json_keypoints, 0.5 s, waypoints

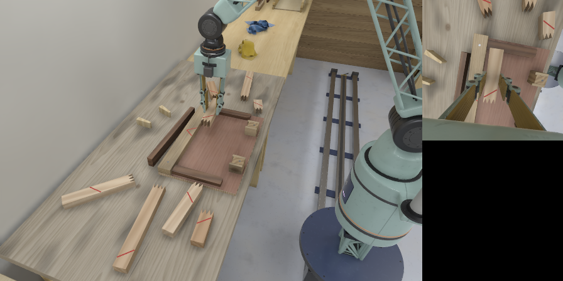R 739 21 106, 1 0 -100, -100 -4 -1, 38. Base. Camera 412 946 786, 25 -71 -66, -94 -34 0
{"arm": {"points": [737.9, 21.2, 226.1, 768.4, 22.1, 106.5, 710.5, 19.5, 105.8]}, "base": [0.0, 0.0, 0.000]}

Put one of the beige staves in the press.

{"arm": {"points": [734.8, 23.1, 213.1, 744.8, 23.4, 93.1, 724.8, 23.4, 93.1]}, "base": [0.0, -0.1, 0.000]}
